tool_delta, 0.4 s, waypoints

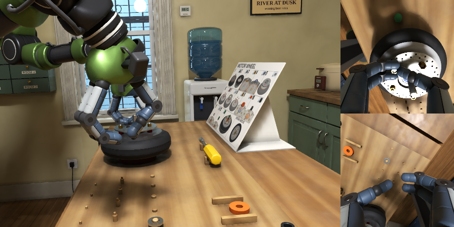R -76 115 414, 0 100 0, -81 0 -59, 16, tips 0 -17 130, 12 16 131, -12 16 131. L -129 180 814, 0 100 0, 98 0 -22, 0, tips 0 7 127, 12 -5 129, -12 -5 129. Base. Camera 284, -1 18 98, 100 4 0

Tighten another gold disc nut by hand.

R500500500500500500501t500501500i500500500m500500500 L500498497500500498500t500499500i500499500m500499500 B500500500
